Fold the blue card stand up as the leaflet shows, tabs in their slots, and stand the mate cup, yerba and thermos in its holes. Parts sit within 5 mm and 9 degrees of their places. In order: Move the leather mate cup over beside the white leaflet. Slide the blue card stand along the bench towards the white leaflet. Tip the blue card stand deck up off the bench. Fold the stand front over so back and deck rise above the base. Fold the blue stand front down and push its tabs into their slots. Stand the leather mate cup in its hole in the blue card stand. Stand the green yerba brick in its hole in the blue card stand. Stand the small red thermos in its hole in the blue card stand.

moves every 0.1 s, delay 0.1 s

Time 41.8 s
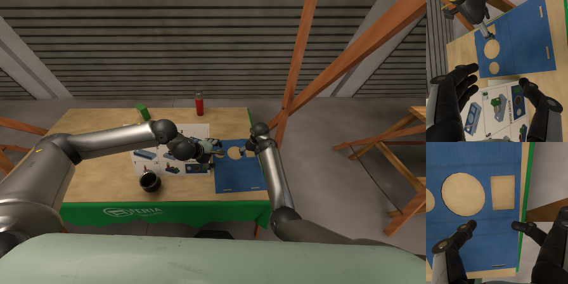C552 R555676368504599514600495508056t500456643i523603629m500529631r477602629e563629273 L508645341541578546484557419074t500549645i523461646m500457647r477458646e404587305 E502552

R490500520501501500500t500510488m500497500 L524544512516501506500t500495500i500505500m500505500r500505500e522521501
R495499509t500510491m500498500 L520545511516502506500t500495500i500505500m500505500r500505500e525512506
Rt500509495 L516543511515502506500t500495500i500505500m500505500r500505500e530503512
R500499499t500504500 L511533510512501505500t500495500i500505500m500505500r500505500e530499513
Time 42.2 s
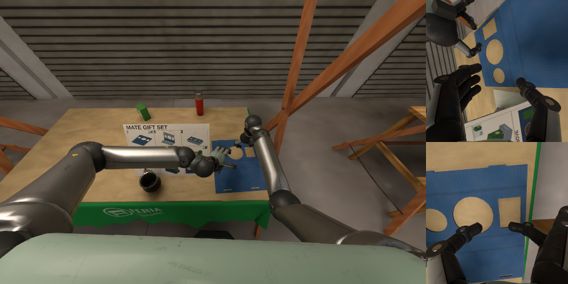C552 R551676375505599514600494507039t500468630i523603629m500525631r477602629e563626279 L518664346535570562476571434064t500544645i523466646m500463647r477464646e415593307 E502552

Rt500498503i500499501m500493497r500498501 L507523507509501503500t500495500i500505500m500505500r500505500
Rt500503500i500499500m500499500r500501500 L503512504t500495500i500505500m500505500r500505500
Rm500501500 L500503501502500500500t500495500i500505500m500505500r500505500
Ri500501499 Lt500495500i500505500m500505500r500505500
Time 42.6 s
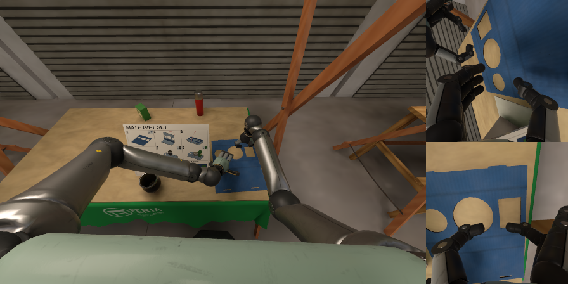C552 R551676375505599514600494507034t500470631i523602630m500521629r477601630e562626278 L521673349533565569472576442054t500539645i523471646m500468647r477469647e421593310 E502552

Ri500504496 Lt500495500i500505500m500505500r500505500
Ri500504496 Lt500495500i500504500m500505500r500505500
Lt500495500i500504500m500505500r500505500
Ri500502498 Lt500495500i500504500m500505500r500505500
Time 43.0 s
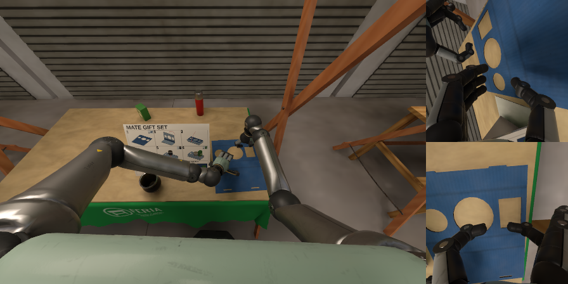C552 R551676375505599514600494507033t500474629i523600631m500524630r477602629e563626279 L521672349533564569472577442044t500534645i523477646m500473647r477474647e422593310 E502552

Lt500495500i500504500m500505500r500505500
Ri500502498 Lt500495500i500504500m500505500r500505500
Lt500495500i500504500m500505500r500505500
Lt500495500i500504500m500505500r500505500
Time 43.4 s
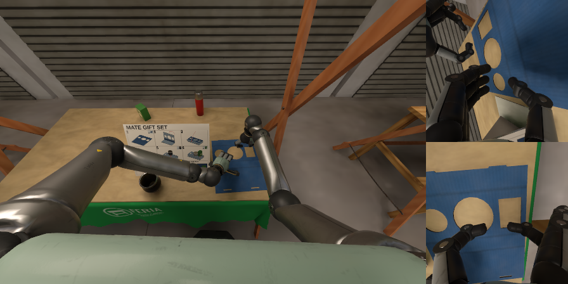C552 R551676375505599514600494507033t500474629i523599632m500524630r477602629e563626278 L521672349533564569472577442033t500529645i523481646m500479647r477480647e422593310 E502552

Lt500495500i500504500m500505500r500505500
R499499499i500503498 L499500499t500495500i500504500m500505500r500505500
R499498499 L498499499t500495500i500504500m500505500r500505500
Ri500504496 Lt500495500i500504500m500505500r500505500
